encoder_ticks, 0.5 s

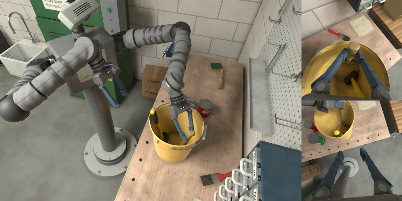R joints 108 27 -68 115 -126 120 21, 447 -15 392, 38 21 -90, 49 -87 0, 58. L joints -62 145 61 95 -118 63 43, 703 181 252, 61 -5 -79, -9 -100 0, 28. Camera 997 -255 1045, -53 39 -75, 58 81 1
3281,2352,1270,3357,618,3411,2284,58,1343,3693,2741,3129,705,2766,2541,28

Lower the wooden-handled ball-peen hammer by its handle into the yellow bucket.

3280,2353,1270,3358,619,3410,2285,58,1334,3709,2742,3095,720,2758,2525,19
